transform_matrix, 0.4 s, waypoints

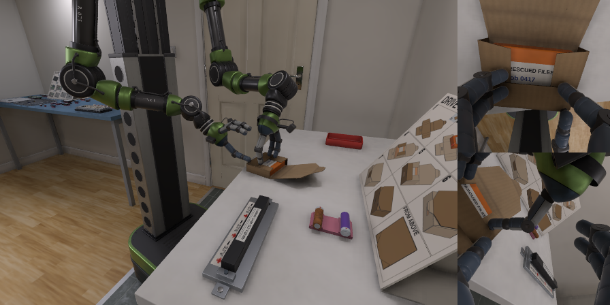R 446 -41 101, 99 3 -13, 13 -31 94, 102, tips 0 -61 145, 12 58 147, -12 58 147. L 486 27 46, -3 1 -100, -1 -100 -1, 60, tips 0 38 145, 12 -39 147, -12 -38 146. Base. Camera 828 -599 355, -58 72 -38, 78 62 -2
right matrix: 0.013 0.132 0.991 0.446 0.950 -0.310 0.029 -0.041 0.311 0.942 -0.129 0.101; gripper: 0.102; thumb: 0.000 -0.061 0.145; index: 0.012 0.058 0.147; middle: -0.012 0.058 0.147
left matrix: 1.000 -0.007 -0.028 0.486 -0.007 -1.000 0.009 0.027 -0.028 -0.009 -1.000 0.046; gripper: 0.060; thumb: 0.000 0.038 0.145; index: 0.012 -0.039 0.147; middle: -0.012 -0.038 0.146
base: 0.000 0.000 0.000

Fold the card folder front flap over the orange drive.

right matrix: 0.012 0.132 0.991 0.446 0.950 -0.310 0.030 -0.041 0.311 0.942 -0.129 0.090; gripper: 0.101; thumb: 0.000 -0.060 0.145; index: 0.012 0.058 0.146
left matrix: 1.000 -0.007 -0.019 0.490 -0.007 -1.000 0.014 0.027 -0.019 -0.014 -1.000 0.067; gripper: 0.064; thumb: 0.000 0.042 0.146; middle: -0.012 -0.039 0.146
